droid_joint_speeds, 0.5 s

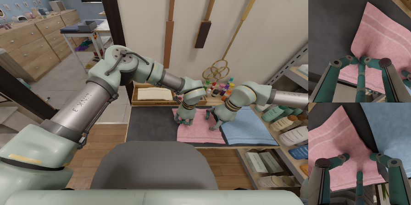R joints 103 68 -122 118 -110 76 -4, 398 -332 24, 0 15 -99, -87 -50 -7, 56, tips 0 -36 147, 31 18 146, -31 18 147. L joints 100 -14 -115 84 -98 73 44, 404 -165 29, 1 -4 -100, 87 -49 2, 2, tips 0 10 143, 7 -6 142, -7 2 140. Torso joints 268. Base. Head 0 49. Camera 103 -3 540, 66 0 -75, 0 -100 0

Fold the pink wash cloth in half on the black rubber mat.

[0.00, 0.00, 0.00, 0.00, 0.00, 0.00, 0.00, 0.60, 0.000, 0.000, 0.000, 0.000, 0.000, 0.000, 0.000, 0.000, 0.000, 0.08, 0.01, 0.06, 0.01, 0.05, 0.06, -0.03, 0.87, 0.000, 0.000, 0.000, 0.000, 0.000, 0.000, 0.000, 0.000, 0.000, 0.000, 0.000, 0.000, 0.000, 0.00, 0.00]
